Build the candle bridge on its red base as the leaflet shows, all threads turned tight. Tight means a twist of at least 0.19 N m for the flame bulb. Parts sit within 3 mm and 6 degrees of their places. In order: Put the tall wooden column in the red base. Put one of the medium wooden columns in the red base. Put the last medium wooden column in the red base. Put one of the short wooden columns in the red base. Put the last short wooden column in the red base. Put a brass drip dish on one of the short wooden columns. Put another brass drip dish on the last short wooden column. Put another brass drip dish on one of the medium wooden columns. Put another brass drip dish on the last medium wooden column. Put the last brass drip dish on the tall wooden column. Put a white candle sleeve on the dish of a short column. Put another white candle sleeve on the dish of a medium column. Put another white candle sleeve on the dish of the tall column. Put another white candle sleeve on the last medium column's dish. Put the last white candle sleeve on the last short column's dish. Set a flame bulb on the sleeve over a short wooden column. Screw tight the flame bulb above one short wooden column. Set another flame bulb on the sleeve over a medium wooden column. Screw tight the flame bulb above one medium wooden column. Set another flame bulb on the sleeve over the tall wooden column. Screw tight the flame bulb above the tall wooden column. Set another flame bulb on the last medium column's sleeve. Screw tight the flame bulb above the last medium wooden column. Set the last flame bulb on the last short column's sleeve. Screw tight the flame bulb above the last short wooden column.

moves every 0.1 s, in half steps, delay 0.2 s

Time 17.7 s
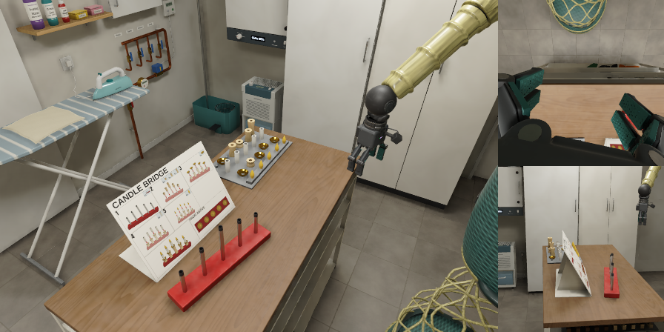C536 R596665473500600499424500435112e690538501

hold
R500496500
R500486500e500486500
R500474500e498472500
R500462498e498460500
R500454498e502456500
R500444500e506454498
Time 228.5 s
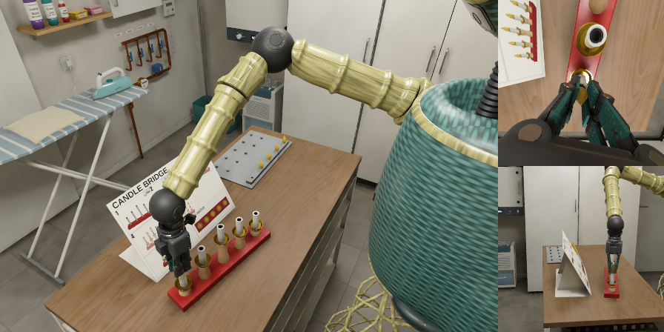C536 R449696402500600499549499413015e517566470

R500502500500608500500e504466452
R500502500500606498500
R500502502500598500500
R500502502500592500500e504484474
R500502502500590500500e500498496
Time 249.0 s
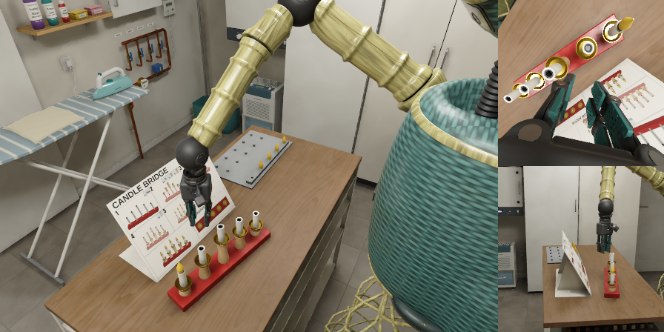C536 R464680438499600499400499495030e538545498

R539512597502452500500e549516586
R541514595502450498500e554518584
R541514597500450498500e556522581
R541516597500450498500e558522579
R539514597502452500500e560524575
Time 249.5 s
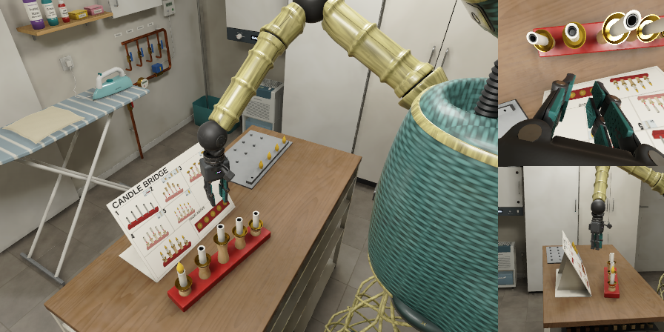C536 R476683465500600500413500451030e552550522

R541516597502452500500e565524573
R541516595502450498500e565526567
R541516597500450498500e565528563
R541518597500450498500e569528562
R539518595500450500500e568528555
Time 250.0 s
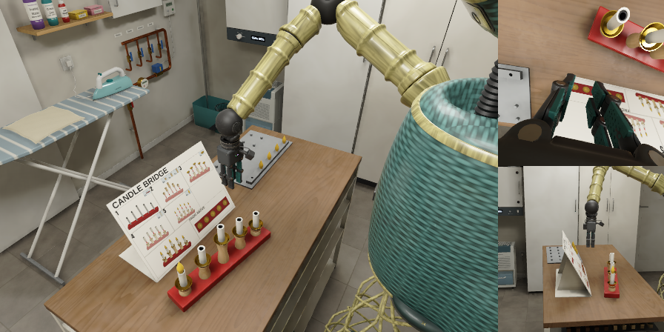C536 R487688491500600500444500417030e571557541

R539518595502450500500e568530551
R539516595502452500500e569530547
R539518595500452498500e569530543
R539520595500450498500e567530539
R541522597502450500500e567532537
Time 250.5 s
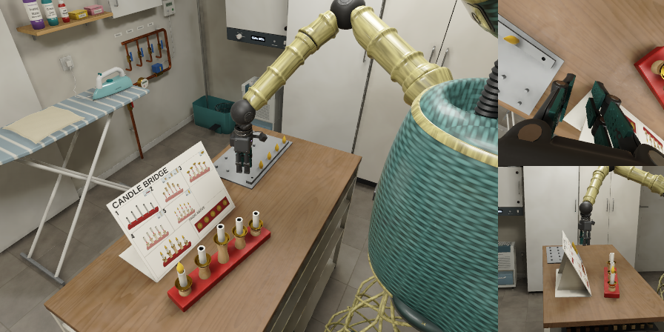C536 R498693517500600500486500401030e590566555

R541522595502452500500e566530533
R541524595500454500500e562532529
R537524591500460500500e556532524
R534528585502470500500e550532522
R527530566502482500500
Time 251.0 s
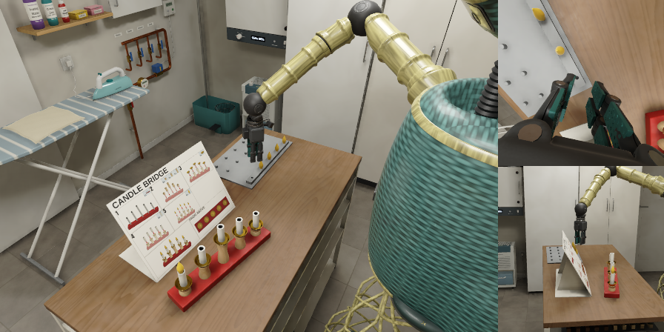C536 R509699543500600499531499405030e608575564

R519530544502490498500
R508520521
R502508506
hold
hold
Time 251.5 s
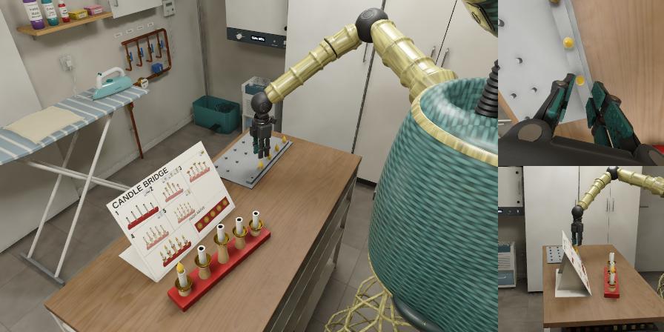C536 R514706556500600500542500409030e612579566

hold
R498518498
R498540498
R500558500e482532503
R498564500
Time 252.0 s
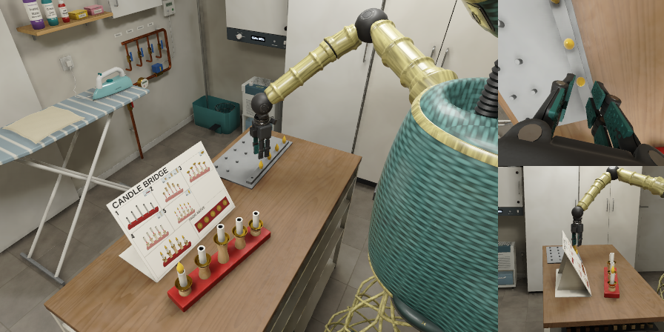C536 R514709556500600500542500409030e610581566

R500556498
R500540498
R500520498500500502500
hold
hold
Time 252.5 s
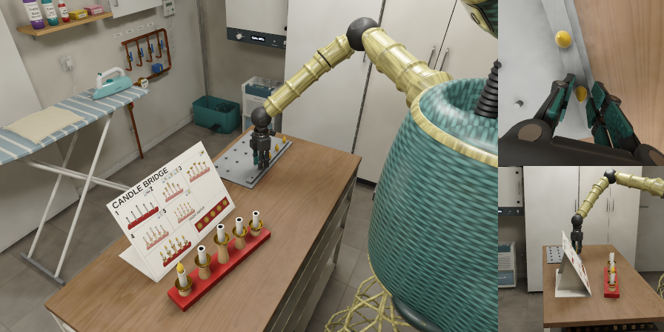C536 R514723556501600500542500409030e605587566

hold
R498498498500500500470
R498498498
hold
hold
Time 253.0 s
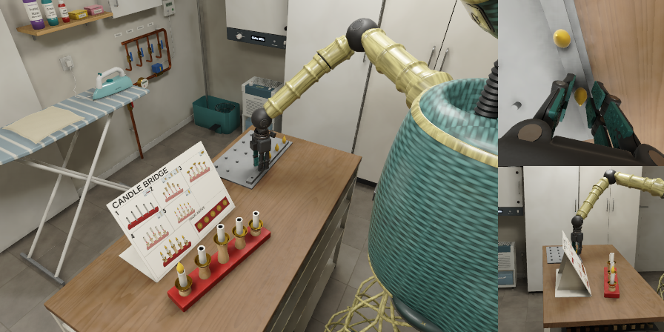C536 R514723556500600500542500409017e605587566

R500496500
R500480500
R500458496e518482501
R495440484500496500500e518474499
R489430467500490500500e508464495
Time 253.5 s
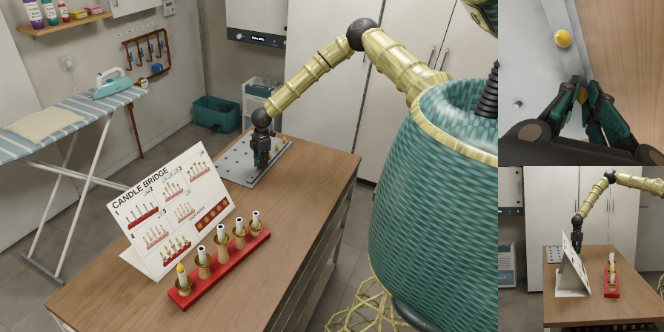C536 R514720557500600500542500409015e607585566

R478434442500474498500e491462489
R472442420500456498500e475470486
R469454407500442498500e467476485
R465458405500432500500e461478483
R465462403498426500500e455480480
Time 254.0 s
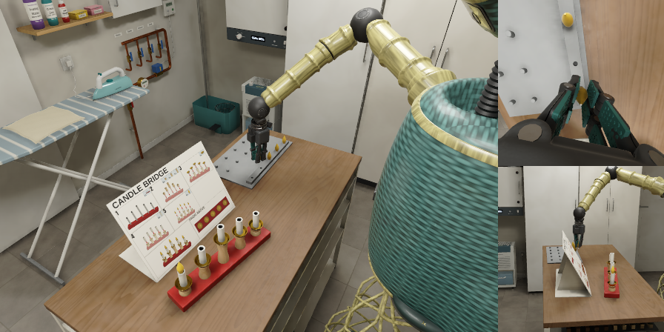C536 R509704543500600501563500422015e604576563

R465464403498426498500e453484480
R466466401500426498500e450486478
R466468401500428500500e448486476
R466468401498428500500e446486474
R466470399498426500500e444488472
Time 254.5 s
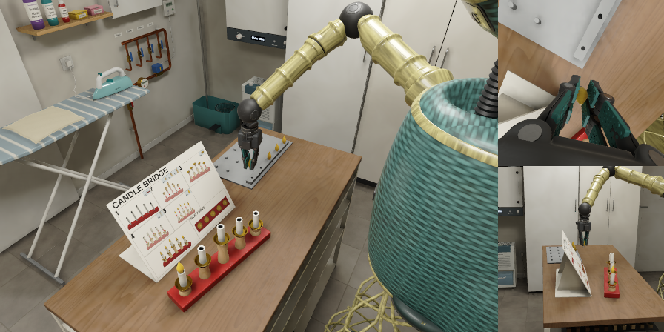C536 R500694517500600501598500480015e591572557

R466472401498426500500e440492467
R466472401500426500500e439496465
R466472401500428500500e439496463
R466474399498426500500e439494461
R466474399498426500500e439496459
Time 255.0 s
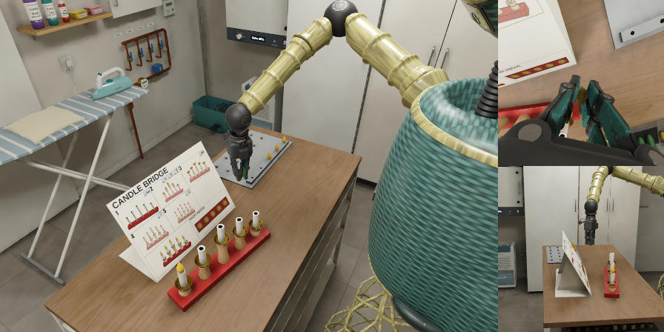C536 R490686490500600501588500547015e574569548

R466476399500426500500e437502457
R464476397500426500500e435504453
R464476399498428500500e436504449
R464478399498428500500e438508449
R466480399500426500500e438512447
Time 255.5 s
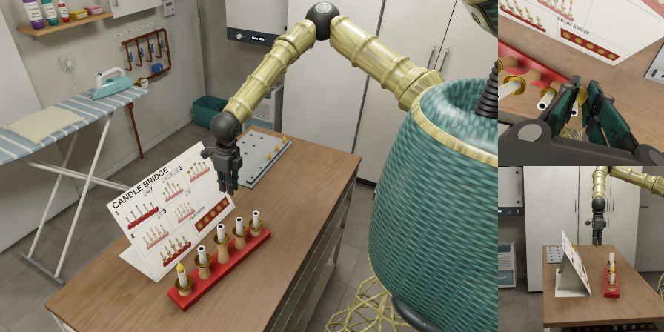C536 R481679463500600500538500593015e556569536

R466484399500426500500e438512443
R466486397500428500500e439514439
R466490397500428500500e439520437
R466498399498432500500e441524435
R467514407498446500500e445526436
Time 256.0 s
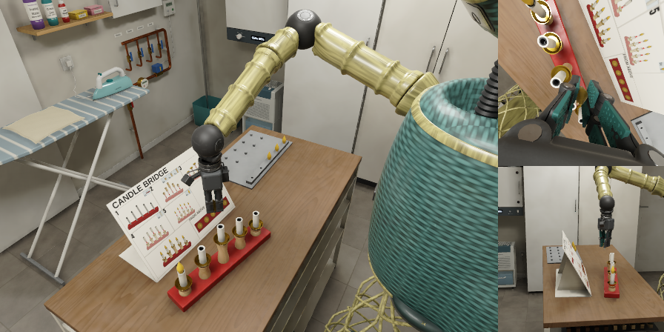C536 R471674436500600501470500595015e539572520

R472526420500462502500e451530440
R482534448500480502500
R494536477500492502500
R498522496
hold
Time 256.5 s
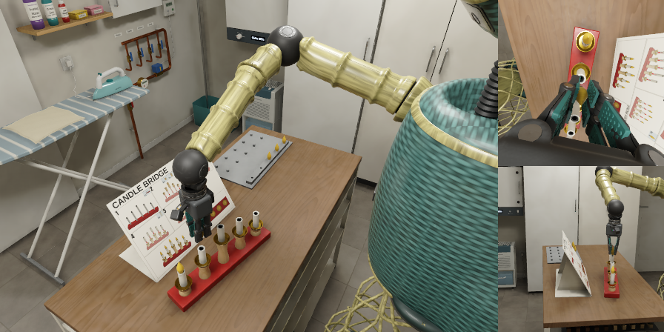C536 R463680416500600501437500578015e528579507

hold
hold
R500512500498500500500
R500524500
R500526500498500500500
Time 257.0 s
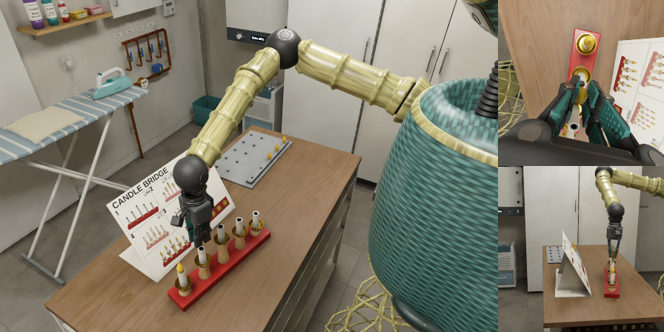C536 R463682416500600500437500578015e527580507

R500520498e498518504
R500516498
R500514500500504500500
R500510500500528500500
R500504498500556500500e498492494
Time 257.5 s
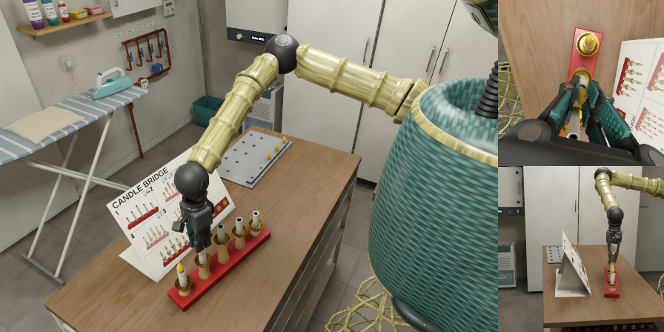C536 R463688416500600499437501578015e526584507

R500504498500580498500
R500504498500596498500e499482490
R500504498500604500500
R500504498500606500500e499478488
R500504498500608498500
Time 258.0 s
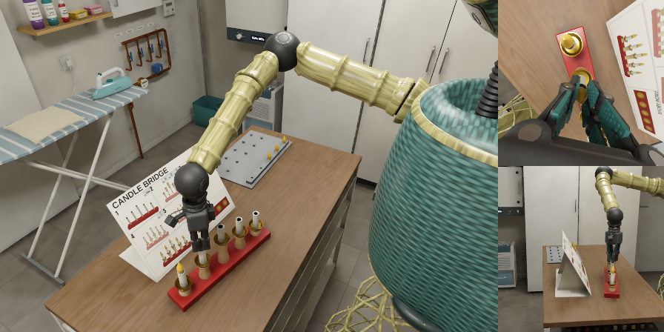C536 R463688416500600499497501600015e526579504

R500502498500608498500e499474484
R500502498500608500500
R500502498498608500500e500470480
R500502498498608500500e500472480
R500502498500608500500
